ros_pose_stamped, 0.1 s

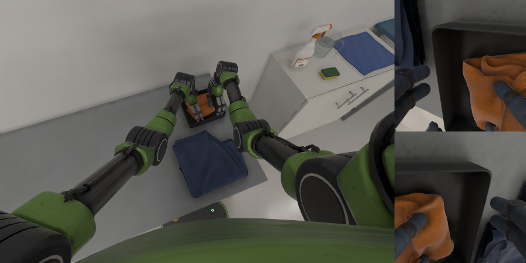R 613 -202 56, -44 7 -89, -85 -35 39, 74, tips 0 -48 145, 12 43 147, -12 43 147. L 596 -106 58, -39 -25 -89, 91 7 -41, 74, tips 0 48 145, 12 -43 147, -12 -43 147. Base. Camera 97 -13 883, 43 -8 -90, -18 -98 0
right_pose: {position: {x: 0.6130, y: -0.2020, z: 0.0564}, orientation: {x: 0.794, y: -0.562, z: -0.207, w: 0.100}}
right_gripper: {position: 0.0735}
right_thumb: {thumb_x: 0.0000, thumb_y: -0.0479, thumb_z: 0.1447}
right_index: {index_x: 0.0115, index_y: 0.0427, index_z: 0.1469}
right_middle: {middle_x: -0.0115, middle_y: 0.0428, middle_z: 0.1467}
left_pose: {position: {x: 0.5961, y: -0.1058, z: 0.0578}, orientation: {x: -0.644, y: -0.728, z: 0.227, w: 0.065}}
left_gripper: {position: 0.0735}
left_thumb: {thumb_x: 0.0000, thumb_y: 0.0479, thumb_z: 0.1454}
left_index: {index_x: 0.0115, index_y: -0.0428, index_z: 0.1467}
left_middle: {middle_x: -0.0115, middle_y: -0.0426, middle_z: 0.1468}
base: {forward: 0.0000, left: 0.0000, turn_left: 0.000}

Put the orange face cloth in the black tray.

right_pose: {position: {x: 0.6043, y: -0.2034, z: 0.0563}, orientation: {x: 0.792, y: -0.562, z: -0.214, w: 0.105}}
right_gripper: {position: 0.0713}
right_thumb: {thumb_x: 0.0000, thumb_y: -0.0457, thumb_z: 0.1457}
left_pose: {position: {x: 0.5860, y: -0.1077, z: 0.0576}, orientation: {x: -0.646, y: -0.725, z: 0.231, w: 0.069}}
left_gripper: {position: 0.0712}
left_thumb: {thumb_x: 0.0000, thumb_y: 0.0449, thumb_z: 0.1454}
left_index: {index_x: 0.0115, index_y: -0.0427, index_z: 0.1467}
left_middle: {middle_x: -0.0115, middle_y: -0.0430, middle_z: 0.1469}
base: {forward: 0.0000, left: -0.0001, turn_left: 0.000}
